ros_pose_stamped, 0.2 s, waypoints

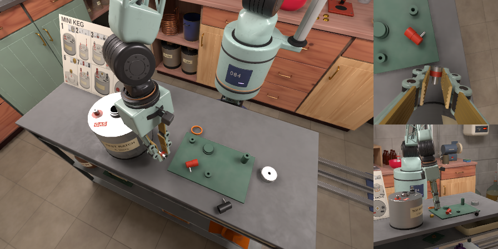R 732 -136 103, 7 14 -99, 95 -32 2, 24. Camera 960 50 671, -53 -22 -82, -40 92 1
pose: {position: {x: 0.7324, y: -0.1358, z: 0.1035}, orientation: {x: -0.811, y: -0.580, z: -0.070, w: 0.038}}
gripper: {position: 0.0244}

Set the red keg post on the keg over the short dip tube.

pose: {position: {x: 0.7321, y: -0.1367, z: 0.1245}, orientation: {x: -0.761, y: -0.640, z: -0.085, w: 0.056}}
gripper: {position: 0.0150}
